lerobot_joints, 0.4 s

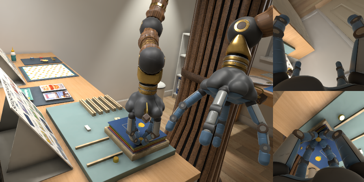R joints -25 29 -31 64 14 -89 136, 561 205 92, 0 0 -100, 12 -99 0, 13, tips 0 -16 178, 16 0 178, 0 16 178, -16 0 178. L joints 75 85 -135 123 20 -60 11, 554 456 243, 47 22 -85, -36 93 4, 195, tips 0 110 179, 110 0 179, 0 -110 179, -110 0 179. Torso joints 619. Base. Camera 979 675 531, -58 -72 -38, -80 59 10
{"right_j1.pos": -24.8, "right_j2.pos": 29.1, "right_j3.pos": -31.1, "right_j4.pos": 63.7, "right_j5.pos": 14.1, "right_j6.pos": -89.0, "right_j7.pos": 135.8, "right_grip.pos": 6, "right_thumb_x.pos": 0.0, "right_thumb_y.pos": -16.3, "right_thumb_z.pos": 178.2, "right_index_x.pos": 16.1, "right_index_y.pos": -0.4, "right_index_z.pos": 178.0, "right_middle_x.pos": -0.4, "right_middle_y.pos": 15.9, "right_middle_z.pos": 178.2, "right_ring_x.pos": -16.2, "right_ring_y.pos": -0.1, "right_ring_z.pos": 178.1, "left_j1.pos": 75.0, "left_j2.pos": 85.4, "left_j3.pos": -135.2, "left_j4.pos": 123.4, "left_j5.pos": 20.0, "left_j6.pos": -60.1, "left_j7.pos": 10.6, "left_grip.pos": 100, "left_thumb_x.pos": 0.0, "left_thumb_y.pos": 110.1, "left_thumb_z.pos": 178.6, "left_index_x.pos": 110.1, "left_index_y.pos": 0.0, "left_index_z.pos": 178.8, "left_middle_x.pos": 0.0, "left_middle_y.pos": -109.8, "left_middle_z.pos": 178.9, "left_ring_x.pos": -110.0, "left_ring_y.pos": -0.3, "left_ring_z.pos": 179.1, "t1.pos": 618.7, "forward.pos": 0.0, "left.pos": 0.0, "turn_left.pos": 0.0}

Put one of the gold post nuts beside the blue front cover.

{"right_j1.pos": -24.7, "right_j2.pos": 29.0, "right_j3.pos": -31.1, "right_j4.pos": 64.2, "right_j5.pos": 14.1, "right_j6.pos": -89.3, "right_j7.pos": 135.6, "right_grip.pos": 0, "right_thumb_x.pos": 0.0, "right_thumb_y.pos": -15.4, "right_thumb_z.pos": 177.8, "right_index_x.pos": 14.6, "right_index_y.pos": 0.1, "right_index_z.pos": 177.0, "right_middle_x.pos": -0.4, "right_middle_y.pos": 14.4, "right_middle_z.pos": 177.2, "right_ring_x.pos": -14.7, "right_ring_y.pos": -0.2, "right_ring_z.pos": 177.2, "left_j1.pos": 75.0, "left_j2.pos": 85.4, "left_j3.pos": -135.2, "left_j4.pos": 123.4, "left_j5.pos": 20.0, "left_j6.pos": -60.2, "left_j7.pos": 10.6, "left_grip.pos": 100, "left_thumb_x.pos": 0.0, "left_thumb_y.pos": 110.7, "left_thumb_z.pos": 178.8, "left_index_x.pos": 109.6, "left_index_y.pos": 0.1, "left_index_z.pos": 178.8, "left_middle_x.pos": 0.0, "left_middle_y.pos": -109.2, "left_middle_z.pos": 179.1, "left_ring_x.pos": -109.6, "left_ring_y.pos": -0.2, "left_ring_z.pos": 179.1, "t1.pos": 618.6, "forward.pos": 0.0, "left.pos": 0.0, "turn_left.pos": 0.0}
